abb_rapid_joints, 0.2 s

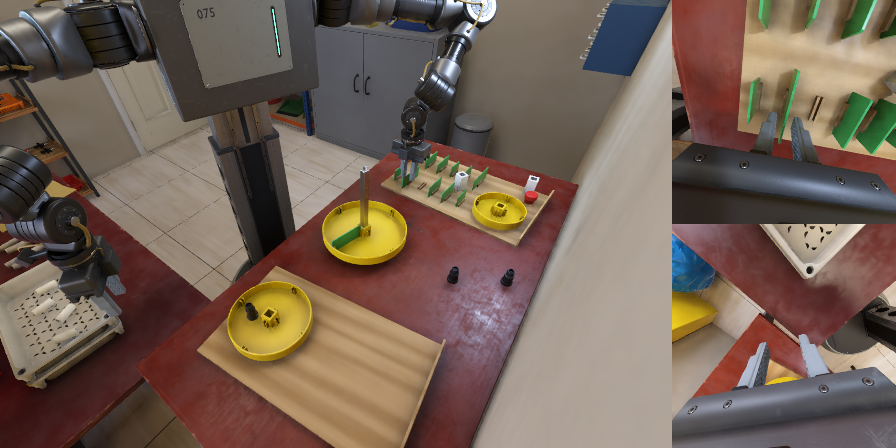R joints 96 65 -121 121 -67 -11 -115, 382 -423 150, 0 0 -100, -97 22 0, 42. L joints 71 71 -124 129 -48 -35 -116, 249 411 47, 0 0 -100, 95 31 0, 22. Torso joints 792. Base. Camera 938 -217 679, -65 34 -68, 50 87 -5
T_ROB_R: MoveAbsJ [96.0,65.4,-120.7,120.9,-66.5,-10.6,-114.5], vmax, fine, tool0;
T_ROB_R: g_MoveTo 41.7;
T_ROB_L: MoveAbsJ [71.1,71.1,-123.8,128.5,-48.3,-34.8,-116.1], vmax, fine, tool0;
T_ROB_L: g_MoveTo 21.7;
Set_torso [792.2];
Set_base [0.0,0.0,0.0];

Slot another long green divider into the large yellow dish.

T_ROB_L: MoveAbsJ [70.2,70.9,-123.8,127.7,-46.9,-35.0,-117.1], vmax, fine, tool0;
Set_base [-0.1,0.0,0.0];
